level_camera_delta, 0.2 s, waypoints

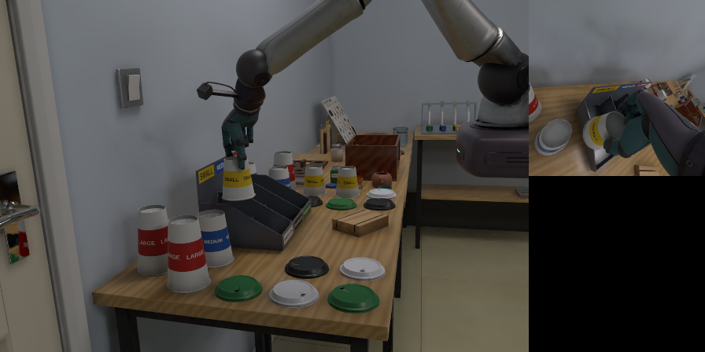R -77 213 1089, 1 100 0, -40 1 92, 35, tips 15 12 124, 15 80 126, 6 44 72, -10 41 64, -21 39 58. Base. Camera 427, -1 22 97, 100 5 0

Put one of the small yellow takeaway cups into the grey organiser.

R474510558500502501498t500501500i500499500m500500499r500500501l500500499 B500500500
